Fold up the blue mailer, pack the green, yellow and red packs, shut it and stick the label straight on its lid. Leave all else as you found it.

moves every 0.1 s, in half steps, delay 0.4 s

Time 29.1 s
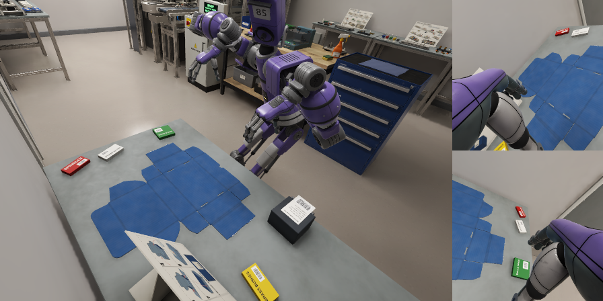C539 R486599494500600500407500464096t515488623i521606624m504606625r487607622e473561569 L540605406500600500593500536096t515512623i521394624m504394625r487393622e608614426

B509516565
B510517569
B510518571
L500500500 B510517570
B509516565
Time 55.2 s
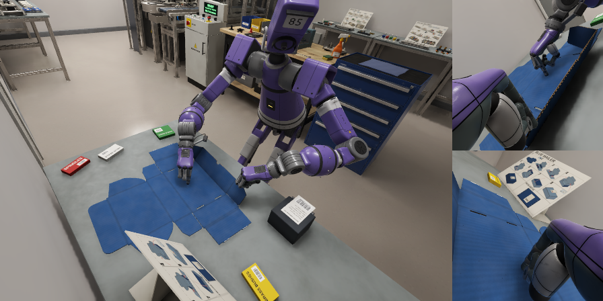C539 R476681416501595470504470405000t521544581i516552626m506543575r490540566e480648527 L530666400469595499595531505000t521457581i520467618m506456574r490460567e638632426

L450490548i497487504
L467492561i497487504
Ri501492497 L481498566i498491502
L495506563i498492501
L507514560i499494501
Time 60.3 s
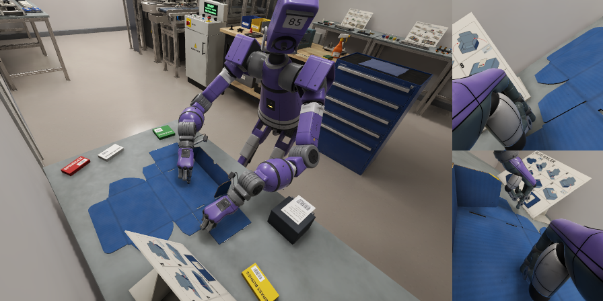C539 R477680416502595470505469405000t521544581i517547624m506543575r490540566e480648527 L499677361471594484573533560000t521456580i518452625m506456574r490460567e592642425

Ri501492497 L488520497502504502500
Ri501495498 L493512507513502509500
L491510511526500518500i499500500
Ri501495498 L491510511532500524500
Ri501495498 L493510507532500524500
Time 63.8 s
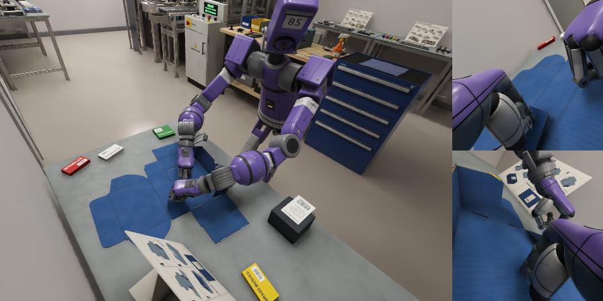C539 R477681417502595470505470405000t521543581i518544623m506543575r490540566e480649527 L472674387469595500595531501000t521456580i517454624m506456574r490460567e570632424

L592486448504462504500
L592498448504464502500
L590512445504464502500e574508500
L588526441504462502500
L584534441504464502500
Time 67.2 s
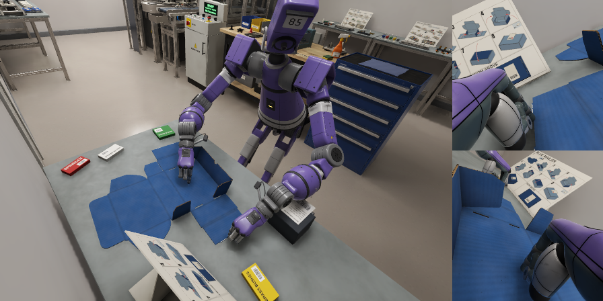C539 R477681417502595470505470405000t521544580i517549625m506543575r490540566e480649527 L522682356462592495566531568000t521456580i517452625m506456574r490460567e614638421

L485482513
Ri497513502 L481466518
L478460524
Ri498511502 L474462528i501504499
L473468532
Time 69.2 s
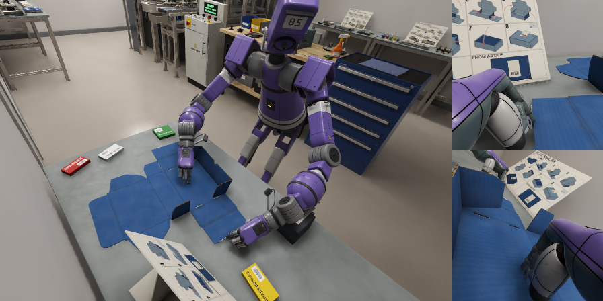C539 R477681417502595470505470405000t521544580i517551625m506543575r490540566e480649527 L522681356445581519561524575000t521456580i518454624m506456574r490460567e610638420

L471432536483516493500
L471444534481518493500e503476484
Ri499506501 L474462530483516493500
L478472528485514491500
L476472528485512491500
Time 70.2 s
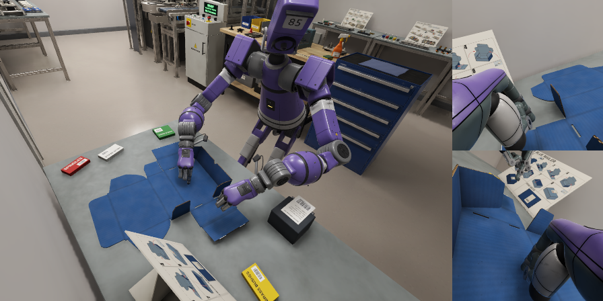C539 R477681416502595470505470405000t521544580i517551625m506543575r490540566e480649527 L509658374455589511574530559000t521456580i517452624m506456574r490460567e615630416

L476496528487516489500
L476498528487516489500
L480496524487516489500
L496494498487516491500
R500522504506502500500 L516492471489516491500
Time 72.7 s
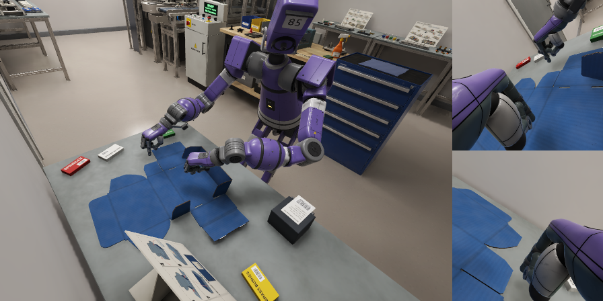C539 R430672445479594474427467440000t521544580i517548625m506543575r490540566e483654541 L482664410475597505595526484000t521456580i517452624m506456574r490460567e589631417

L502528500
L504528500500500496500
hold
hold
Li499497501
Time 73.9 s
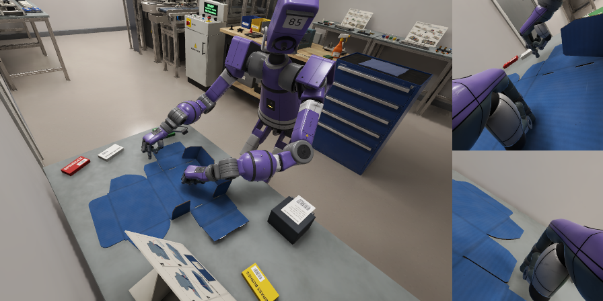C539 R430677446478594474427466440000t521544580i517548625m506543575r490540566e485655542 L479681412472596508592529476000t521456580i518454623m506456574r490460567e584638423

R498510498502502498500
R496522500 L504528500i499494502
R498528498502502500500
R500528496
R503520492494500495500e502502504 Li499495501
R505512488481500486500 Li499494501
R505512490470500478500 Li499496501
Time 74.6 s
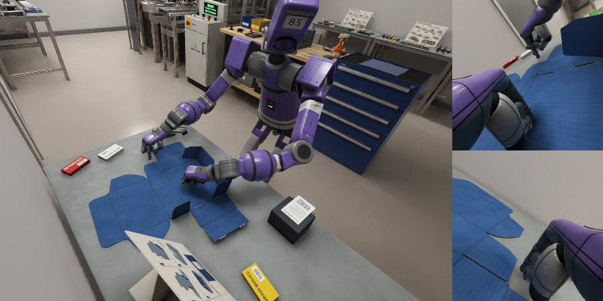C539 R429679446478594475426467441000t521544580i517548625m506543575r490540566e485655541 L479681412472596508592529476000t521456580i518454624m506456574r490460567e584638423

R502514494468500476500 Li499495502
R500514496468500476500
R502512496468500476500 Li499497501
R504504494476500482500 Li500498501
R505492490
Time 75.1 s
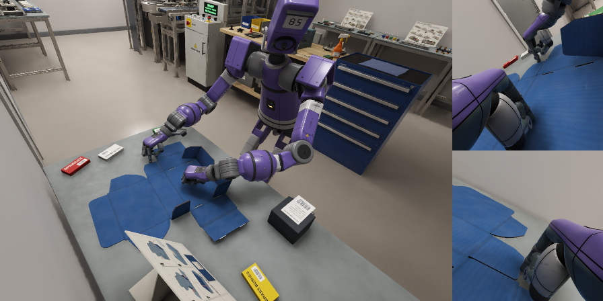C539 R430682444486592463423466446000t521544580i517548625m506543575r490540566e487656543 L479681412472596508592529476000t521456580i517453623m506456574r490460567e584638423

R509478483496498496500 Li500499500
R514464477i500498499 Li500499500
R520458470504496504500 Li500499500
R527458458511490511500i501496499
R530466453515484515500i500498499
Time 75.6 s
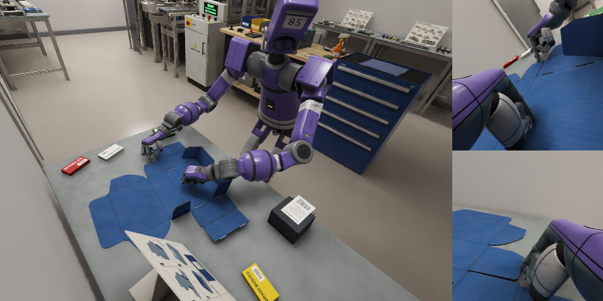C539 R430681445499583444418468453000t521544580i517549625m506543575r490540566e487657548 L479681412472596508592529476000t521456580i518454624m506456574r490460567e584638422

R527484460515484513500i500497499 Li499497501
R523496466515486513500i501496499 Li499496502
R525502466517486513500i501494498 Li499496502
R525504464517486511500
R525510464517484509500i501492498
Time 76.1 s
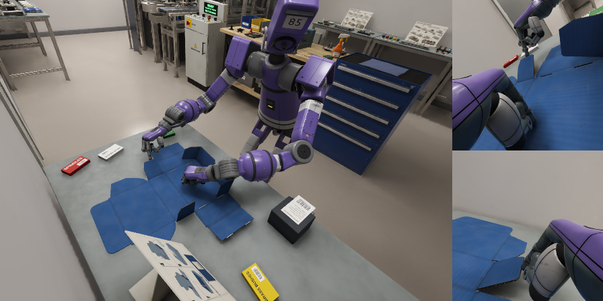C539 R434670438496586449423464447000t521544580i516552626m506543575r490540566e485655542 L479681412472596507593529476000t521456580i519460621m506456574r490460567e584637422

R527518464519484509500
R527526464519484509500i501492497 Li498492505
R527534464519482509500i501492497 Li498491505
R525544468519482507500
R524554470520482502500i501495498 Li498492504
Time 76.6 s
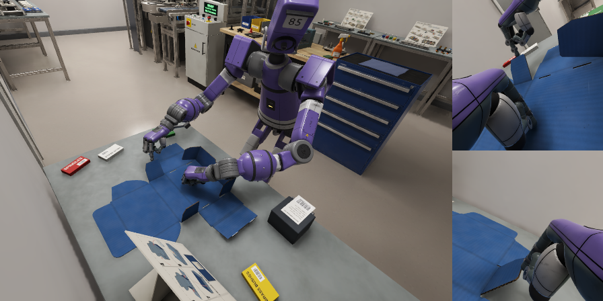C539 R438665431489590459435462434000t521544580i517551626m506543575r490540566e481652536 L480681412473596507593528476000t521456580i520464618m506456574r490460567e584637422

R522562472520482502500i501495498 Li498492504
R518574474520480502500 Li498491504
R516592473516472499500 Li498489504
R508610479514470497500 Li498488504
R501602484508470497500i500496499 Li498488504
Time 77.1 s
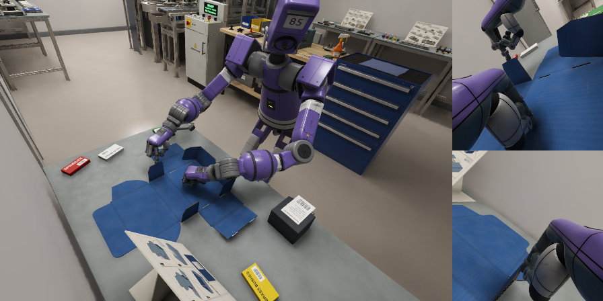C539 R444662423484593465449463422000t521544580i517547624m506543575r490540566e478648529 L480681412472596507593528476000t521457580i519463620m506456574r490460567e584637422

R507520485i500501500 Li497486504
R506460502500500498500i500501500 Li497486504
R501420514498512496500i499500500e485488515 Li497486504
R498408526498520496500i500500501e484490519 Li497485504
R496422545498524498500i500502501 Li497485504
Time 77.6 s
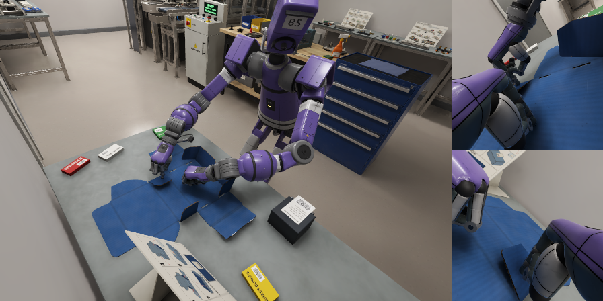C539 R449678416491595470471469409000t521543580i518543623m506543575r490540566e477646525 L480681412473596508593528476000t520458581i518459622m506456574r490460567e584638422

R490446569498526496500i499503501 Li497484504
R485470587498526496500i500502501 Li497484504
R484486596498526496500i500502501 Li497483504
R484496598498526496500 Li497483504
R486506595498526496500
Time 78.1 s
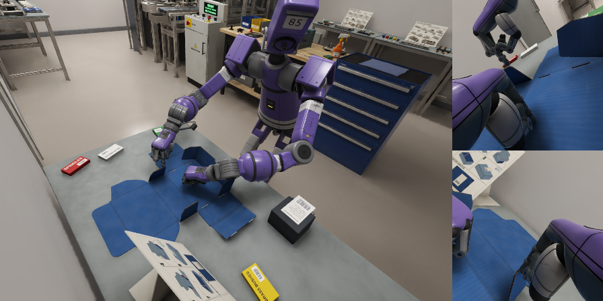C539 R450661422489595470461468414000t521544580i518545623m506543575r490540566e474644529 L480681412472596508593529476000t520457581i518458623m506456574r490460567e584638422

R488518597498526496500
R490528597498526496500
R491534593498524496500 Li497485504
R489536593498524496500 Li497484504
R489542591498524498500 L500528502
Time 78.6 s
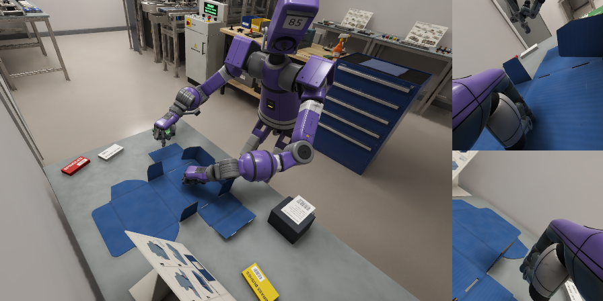C539 R446656447485594469440467427000t521544580i518547624m506543575r490540566e475647549 L480681412472596508593529476000t521457580i518455624m506456574r490460567e584638422

R490552581498524498500 Li497483504
R491564561500518498500 Li497482504
R492568531
R493554511
R496530502 Li498488502
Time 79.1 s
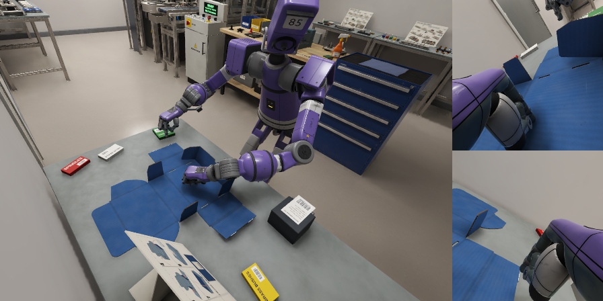C539 R444664473480593470425466444000t521544580i518547624m506543575r490540566e484649572 L480681412472596508593529476000t521456580i518454624m506456574r490460567e584638422

Re498496502
hold
Li498489502
hold
Li498489502
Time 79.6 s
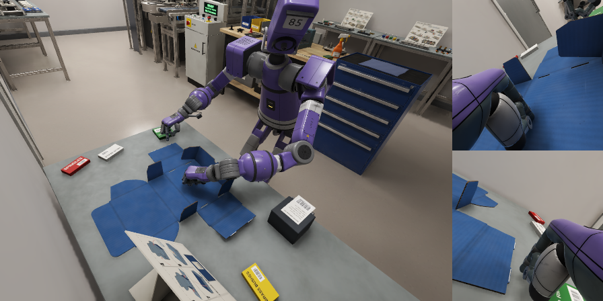C539 R442677482479593471420466450000t521544580i518547624m506543575r490540566e493651580 L480681412472596508592529476000t521456580i517449625m506456574r490460567e584638422

R494504495500498500500
R474516472500488500500 Li498490502
R456528453500480500500
R465526463498484500500
R488522481496494496500 Li498491502
R505514490487498489500
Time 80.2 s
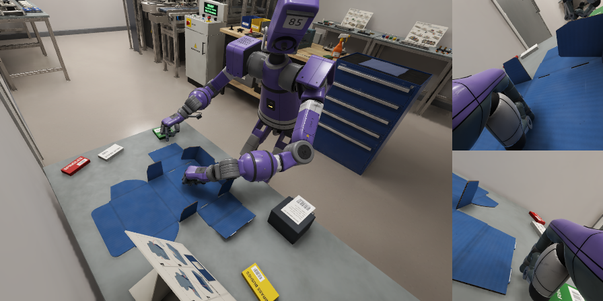C539 R442678481479593471421466448000t521544580i518547624m506543575r490540566e492650580 L480681412472596508592529476000t521456580i517449625m506456574r490460567e584638423

R507512491476500480500i499501500
R504512494472500474500 Li499492502
R502512496470500472500i499501500 Li499493502
R504510496470500472500 Li499494502
R504508494474498474500
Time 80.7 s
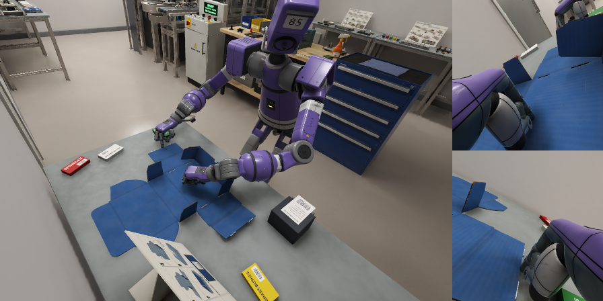C539 R437682473486592463425466444000t521544580i518548625m506543575r490540566e487649576 L480681412472596508592529476000t521456580i517449625m506456574r490460567e584638423

R505496492483498483500
R509480489 Li499494501
R513464483 Li499494501
R518458476i500502501
R520460472 Li499493502
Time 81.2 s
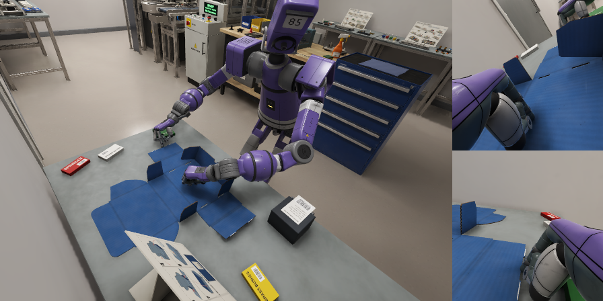C539 R437682474505581441418470452000t521544580i517548624m506543575r490540566e487646581 L480681412472596508592529476000t521456580i517450625m506456574r490460567e584638423

R524466468i499503501
R527474464i500502500 Li499494502
R527484466 Li499496501
R514500481i500501500
R496518502 Li499496501
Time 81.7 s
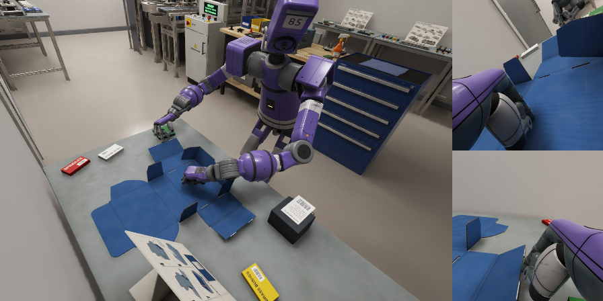C539 R440671471506580440417470453000t521544580i517548625m506543575r490540566e486645581 L479681412471596507592529476000t521456580i517451625m506456574r490460567e584638423

R478538524 Li499495501
R469548535
R478534524500500498500i500499500 Li499498501
R489512509i500496499
Ri500497499
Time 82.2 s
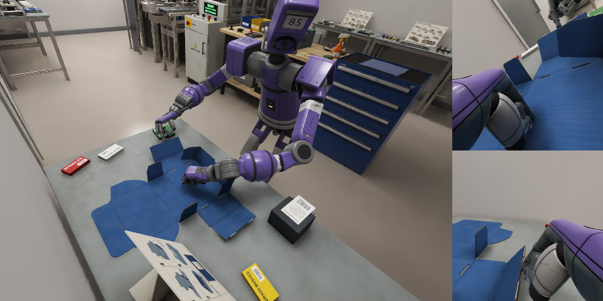C539 R442667468506579439417470452000t521544580i517549625m506543575r490540566e486646578 L480681412471596508592530476000t521456580i517450625m506456574r490460567e584638423

Ri500499500 Li500499500
R498502498 Li499497501
Li499496501
Li499495501
Li500499500
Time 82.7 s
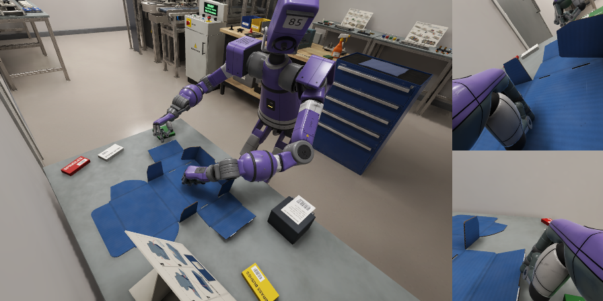C539 R438673473507579440417471452000t521544580i517546624m506543575r490540566e485643582 L479681412471595508592530476000t521456580i517450625m506456574r490460567e584638422

R498504498 Li500498500
Li500499500
hold
hold
R495524506
R489544513
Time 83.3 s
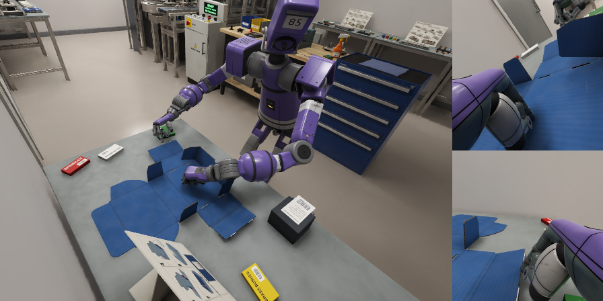C539 R438673473507579440417471452000t521544580i517548624m506543575r490540566e485644582 L479681412471596508592530476000t521456580i517452625m506456574r490460567e584638423

R491546507 Li499497501
R498534498
R505520492
R511506485
R518492476e505512488
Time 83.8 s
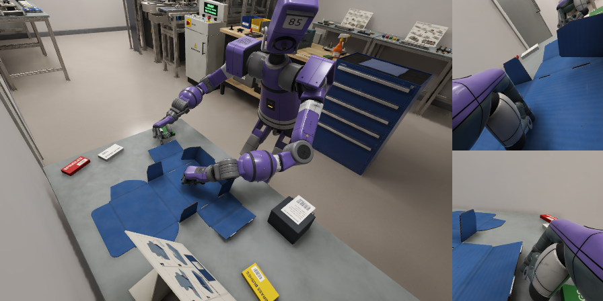C539 R437679475507579440417471452000t521544580i517548624m506543575r490540566e486644583 L479681412471596508592530476000t521456580i517452624m506456574r490460567e584638423

R522474470 Li500499500
R524456468
R529448462502500500500
R529434462507494507500 Li499496501
R529430462513488513500
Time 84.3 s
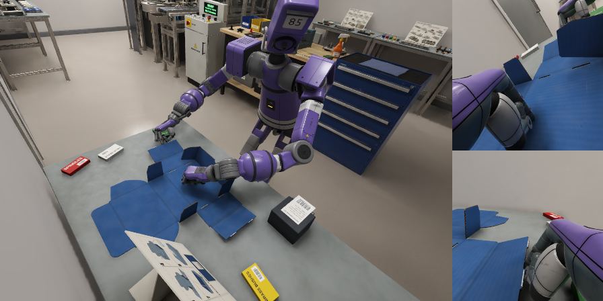C539 R439680471507579440417471452000t520544580i517548625m506543575r490540566e488647580 L479681412471596508592530476000t521456580i517451625m506456574r490460567e584638423

R527446464513488513500
R523462466513490513500
R522470468513490513500
R523470466513488513500
R534472453519486514500
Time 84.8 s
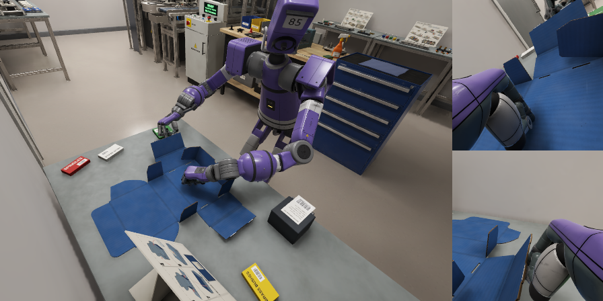C539 R448664462505583445422469446000t521544580i517548625m506543575r490540566e484648574 L479681412471596508592530476000t521456580i517452625m506456574r490460567e584638423

R545472440523482516500
R540482447521484514500i500501500
R529492460517486513500
R524498468515488509500i500499500 Li499496501
R520498472513488509500i500503501
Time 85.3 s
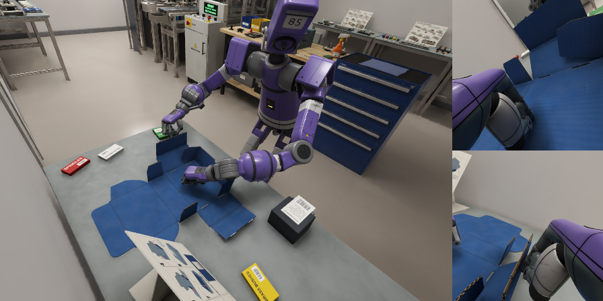C539 R456655452498591458433467433000t521544580i517548624m506543575r490540566e478647562 L479681412472596507592529476000t521456580i517452625m506456574r490460567e584638423

R500496496513486509500i500502501
R476492522513484507500i500501500 L504520502
R463490535511484507500 L508486499500492496500
R463484537511482507500i500498499 L511446493500482498500
R467460537508474503500i499502501e463442543 L515412487500472502500i500499500e542470469
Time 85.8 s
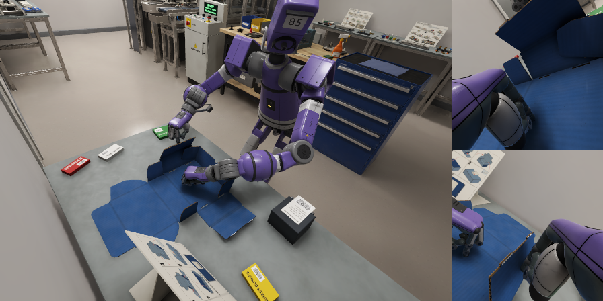C539 R463653444492595471446471421000t521544580i517549625m506543575r490540566e474645546 L479681412471596508592530476000t521456580i517452625m506456574r490460567e584638423

R474442528506470500500i499503501 L521412486500466502500i500501500
R503462488502476498500i500501500 L532428477502464502500i500499500
R536496445500482498500i501497499 L547448464502462504500i500499500
R554512421498486500500 L563466455502462504500
R558514419498488500500i500502501 L570476450500462504500
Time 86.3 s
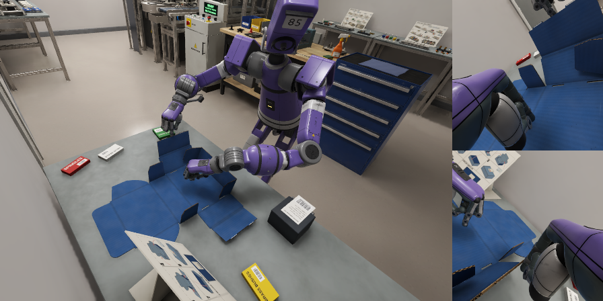C539 R454646453491597478464477410000t521544580i517550625m506543575r490540566e466635555 L482669410471596503595529491000t521456580i517453624m506456574r490460567e590634419

R556514421498488500500i499502501 L572482450500462502500
R552516424496488500500i499501500 L570484452500462502500
R548526426496490500500 L568486450502464504500
R545540432498488500500 L568490448502464504500
R532564449498488502500 L562500443500462502500
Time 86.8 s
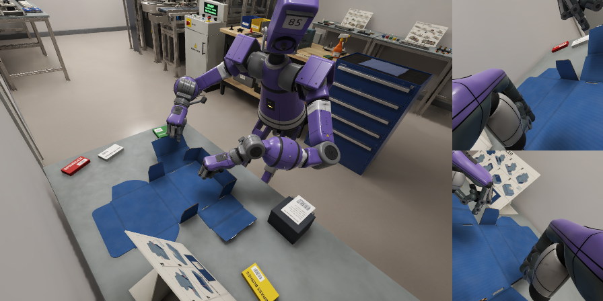C539 R465645438496597477479477405000t521544580i518547624m506543575r490540566e465635542 L497657399469595493591532525000t521456580i517452624m506456574r490460567e606633416

R519584464496488500500 L555512437500462502500
R512594473496488500500 L545524434500462502500
R510594475496488500500 L539534431500462502500
R507592483498490500500 L534538429500462502500e499518512
R501584492498490500500 L534540429500462502500e495518510
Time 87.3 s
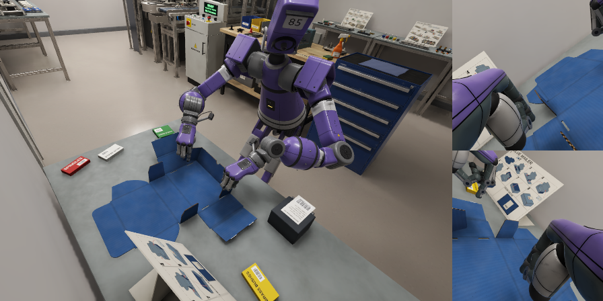C539 R476657420498597475490475404000t521544580i518546624m506543575r490540566e472640526 L515654384470594483576535555000t521456580i517452624m506456574r490460567e620633419

R500564498498492500500 L533546435500466502500
R500548500498494500500 L530558443500470502500
R500530502i500502501 L521566462498482502500
R500530504 L510572479
L501546492
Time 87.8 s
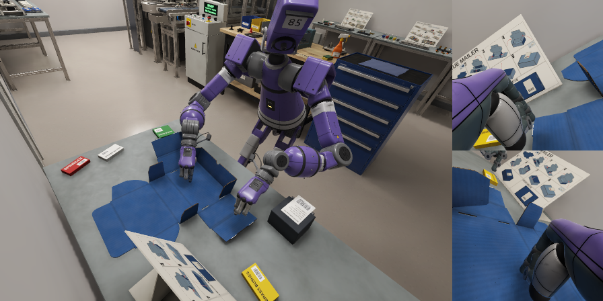C539 R478680416500596473500473404000t521544580i518546624m506543575r490540566e477646526 L526663365475593474552536578000t521456580i517452624m506456574r490460567e622637422

Ri499504501 L498520496
Ri499505502 Li499497501
L498502498
Ri498508503 L498504498
Ri499506502 L499514492i500502500
